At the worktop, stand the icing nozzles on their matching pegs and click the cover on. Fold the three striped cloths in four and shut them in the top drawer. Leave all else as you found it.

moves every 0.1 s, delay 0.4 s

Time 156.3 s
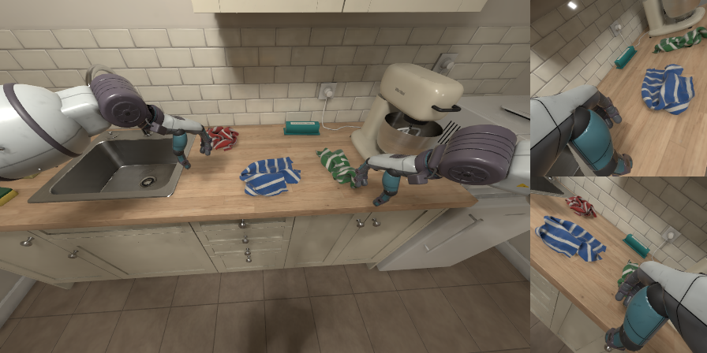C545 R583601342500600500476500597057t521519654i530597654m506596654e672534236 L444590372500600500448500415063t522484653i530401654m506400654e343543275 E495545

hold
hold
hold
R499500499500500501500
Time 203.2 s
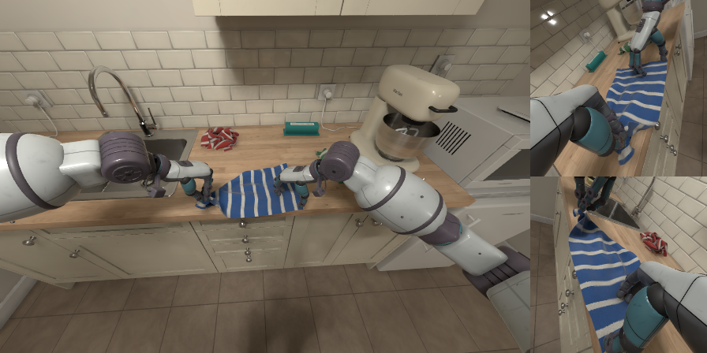C544 R525626358500600500425500566072t521512653i530604655m506604654e634605280 L451610346500600500434500425000t520450653i530440654m505437654e338537266 E495545

R501505499t500510500i500488500m500489500
Rt500509500i500488500m500489500
Rt500509500i500488500m500489500
Rt500509500i500490500m500496500
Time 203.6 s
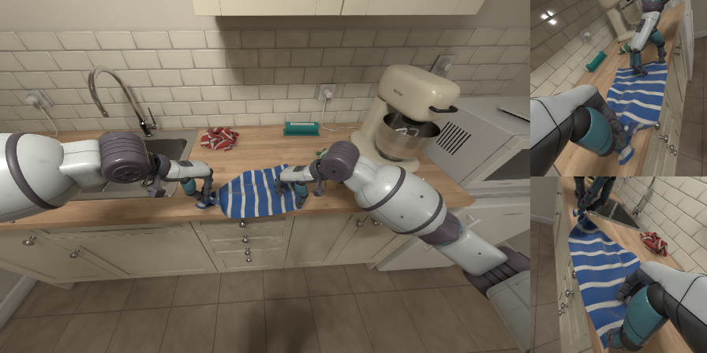C544 R525626358500600500425500566050t522523653i529595655m506592654e634605279 L451610346500600500434500425000t520450653i530440654m505437654e338537266 E495545

Rt500503500i500495500m500496500
Rt500503500i500496500
Rt500501499i500499500m500499500
Rt500507498i500495499m500498499
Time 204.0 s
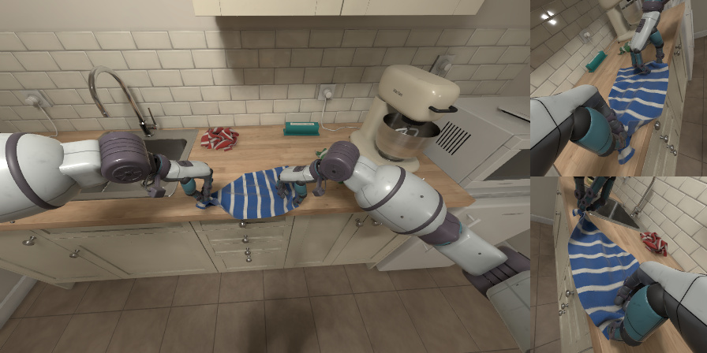C544 R525626358500600500425500566029t522532653i529583655m506580654e634605280 L451610346500600500434500425000t520450653i530440654m505437654e338537266 E495545

Rt501513497i500492498m500496499
Rt501513497i500491498
Rm500497499
Rt500505499i500496500m500498500
Rt499500500i500499500
Rt499497501i500501501
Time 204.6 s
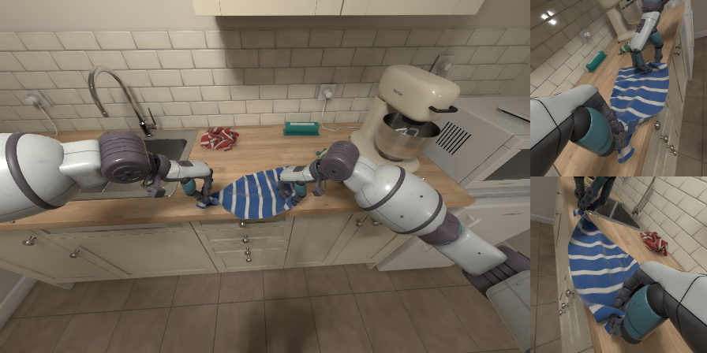C544 R525626357500600500425500566011t522543651i529574653m506576653e634605280 L451610346500600500434500425000t520450653i530440654m505437654e338537266 E495545

Rt499496502i500502501m500500501
Rt500495502i500503501
hold
Rt500497501i500503501
hold
